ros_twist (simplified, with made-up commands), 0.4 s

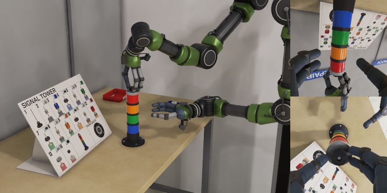R 642 39 250, 0 0 -100, -52 86 0, 38, tips 0 -28 146, 12 27 147, -12 27 147. L 548 51 142, 99 -14 0, 14 99 0, 65, tips 0 42 145, 12 -41 147, -12 -41 147. Base. Camera 714 1618 744, -7 -94 -32, -100 8 -1

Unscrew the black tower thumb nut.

right_twist: {linear: {x: 0.000, y: 0.000, z: 0.000}, angular: {x: 0.00, y: 0.00, z: 0.00}}
right_gripper: {position: 0.017}
right_thumb: {thumb_x: 0.000, thumb_y: 0.031, thumb_z: 0.000}
right_index: {index_x: 0.000, index_y: -0.032, index_z: 0.000}
right_middle: {middle_x: 0.000, middle_y: -0.032, middle_z: 0.000}
left_twist: {linear: {x: 0.000, y: 0.000, z: 0.000}, angular: {x: 0.00, y: 0.00, z: 0.00}}
left_gripper: {position: 0.066}
left_thumb: {thumb_x: 0.000, thumb_y: 0.000, thumb_z: 0.000}
left_index: {index_x: 0.000, index_y: 0.000, index_z: 0.000}
left_middle: {middle_x: 0.000, middle_y: 0.000, middle_z: 0.000}
cmd_vel: {linear: {x: 0.000, y: 0.000}, angular: {z: 0.000}}
